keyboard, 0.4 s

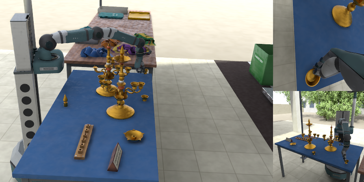R 92 874 2256, 46 80 38, -62 60 -51, 0, tips 15 39 125, 22 49 125, 4 52 125. Base. Camera 931, 2 42 91, 100 -4 0

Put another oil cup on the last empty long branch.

> r12
